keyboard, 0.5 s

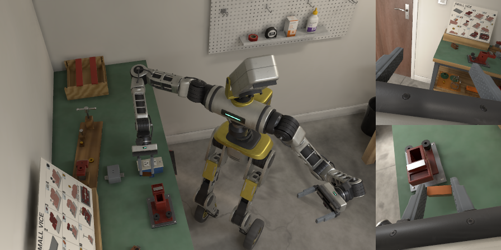R -178 1373 1055, 10 64 -76, -99 0 -13, 40. L 458 1246 793, -93 7 -37, -37 4 93, 110. Base. Camera 1497, 0 71 70, 100 0 0

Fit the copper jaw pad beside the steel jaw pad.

R> d34 f8 s18 q13 x10
